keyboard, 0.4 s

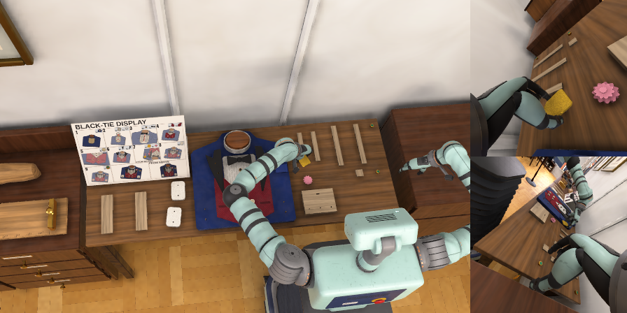R 745 1762 720, 0 100 -1, -100 0 9, 40, tips 13 3 104, 12 76 105, 6 36 63. L 339 1845 813, 2 100 2, -85 2 -53, 23, tips 13 -15 105, 13 -64 106, 6 -37 54. Base. Camera 2761, 3 91 40, 100 -3 0

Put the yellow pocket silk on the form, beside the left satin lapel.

L> a54 f2 w11 e15 x15
